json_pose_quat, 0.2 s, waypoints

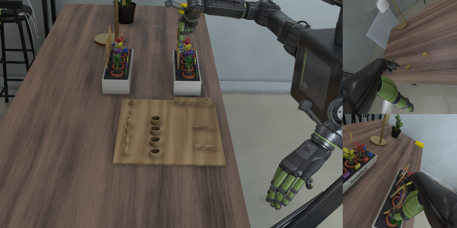R 344 -676 214, 20 -4 -98, -23 -97 -1, 46, tips 15 5 124, 15 87 125, 6 45 62, -10 43 56, -22 42 51. L 367 421 259, 1 0 -100, -96 -26 0, 96, tips 15 12 123, 21 -106 124, 4 -106 125, -13 -107 122, -28 -104 102. Base. Camera 899 1297 1008, -23 -84 -49, -97 24 3
{"right": {"position": [0.344, -0.676, 0.214], "rotation": [0.008, 0.988, -0.115, 0.100], "gripper": 0.046, "thumb": [0.015, 0.005, 0.124], "index": [0.015, 0.087, 0.125], "middle": [0.006, 0.045, 0.062], "ring": [-0.010, 0.043, 0.056], "little": [-0.022, 0.042, 0.051]}, "left": {"position": [0.367, 0.421, 0.259], "rotation": [0.001, -0.795, 0.607, -0.002], "gripper": 0.096, "thumb": [0.015, 0.012, 0.123], "index": [0.021, -0.106, 0.124], "middle": [0.004, -0.106, 0.125], "ring": [-0.013, -0.107, 0.122], "little": [-0.028, -0.104, 0.102]}, "base": [0.000, 0.000, 0.000]}

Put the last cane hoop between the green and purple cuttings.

{"right": {"position": [0.343, -0.677, 0.212], "rotation": [0.007, 0.989, -0.111, 0.100], "gripper": 0.031, "thumb": [0.015, 0.016, 0.124], "index": [0.016, 0.075, 0.125], "little": [-0.021, 0.041, 0.051]}}
